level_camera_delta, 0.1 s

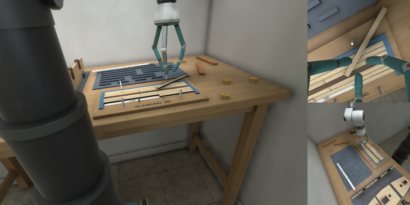R 42 174 552, 0 100 -8, 71 -6 -70, 29, tips 0 -21 199, 19 11 200, -18 10 200. Base. Camera 1070, -3 49 87, 100 6 0

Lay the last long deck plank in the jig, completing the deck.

R511516507499498499501t500500500i500500500m500500500 B500500500
